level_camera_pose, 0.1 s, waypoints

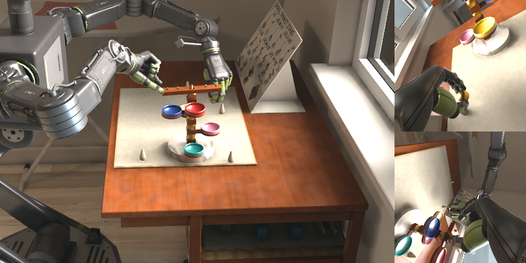R -94 749 1544, 73 67 12, -16 0 99, 23, tips 15 21 124, 15 74 125, 7 43 74, -10 40 66, -21 39 60. L 70 898 1771, 0 100 0, -42 0 91, 18, tips 15 -30 124, 23 -63 125, 7 -64 124, -9 -40 58, -21 -39 53. Base. Camera 982, 1 50 86, 100 -2 0
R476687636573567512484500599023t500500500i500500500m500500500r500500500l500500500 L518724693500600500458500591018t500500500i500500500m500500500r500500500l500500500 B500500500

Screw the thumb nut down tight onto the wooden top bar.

R476687636573567512484499599023m500500499 L518713683500600500434500575004t501486496i499506498m499506498r500499499l500500499
